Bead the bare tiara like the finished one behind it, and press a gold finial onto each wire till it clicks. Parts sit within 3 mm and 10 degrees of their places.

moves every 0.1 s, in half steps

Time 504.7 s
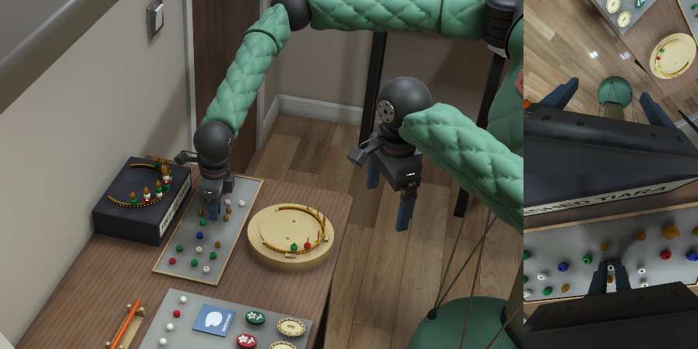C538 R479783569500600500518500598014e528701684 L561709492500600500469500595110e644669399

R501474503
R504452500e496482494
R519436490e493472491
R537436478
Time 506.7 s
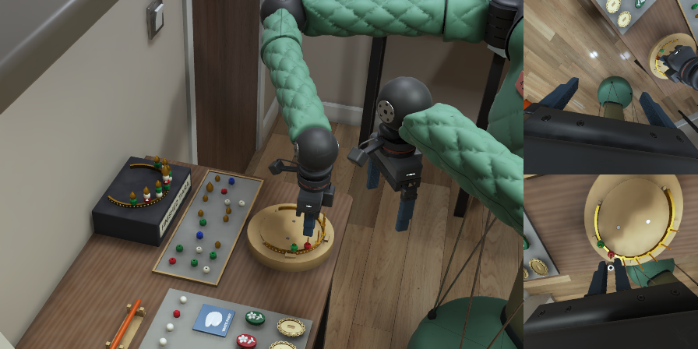C538 R532762534500600500523500597014e521694659 L561709492500600500469500595110e644669399

R501508503
R501518503
R501522503
R501520503
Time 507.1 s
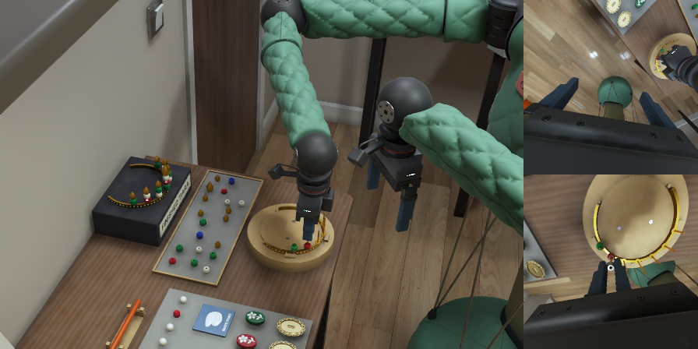C538 R532766534500600500523500597014e521695659 L561709492500600500469500595110e644669399

R503522503
R502524505
R501520503
R501512503
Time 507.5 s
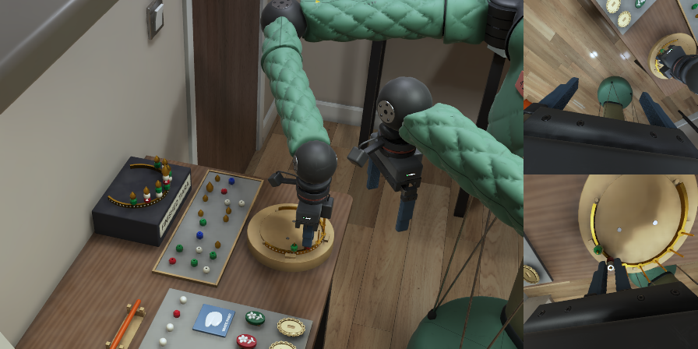C538 R532771535500600500523500597014e521698659 L561709492500600500469500595110e644669399

hold
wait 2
R501498503500500500510
hold
hold
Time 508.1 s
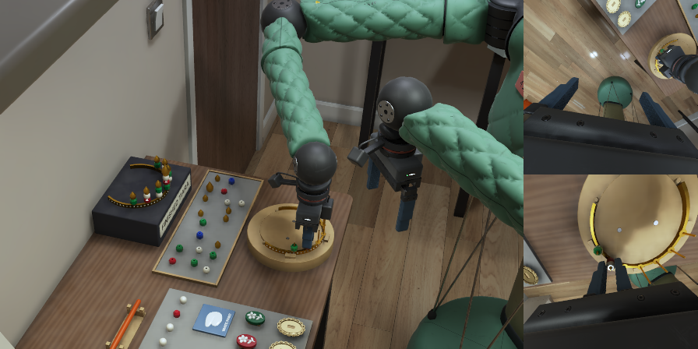C538 R532771535500600501523499597024e521698659 L561709492500600500469500595110e644669399

hold
R501484503
R501464503
R489452517
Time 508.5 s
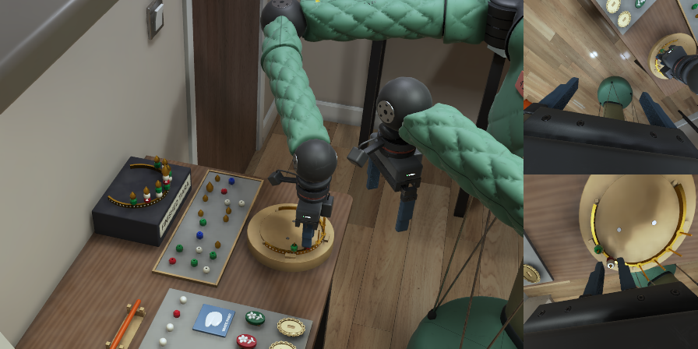C538 R532768535500600500523499597024e521697659 L561709492500600500469500595110e644669399

R467458543
R447474567
R436488582e515490575
R432502587e517494574
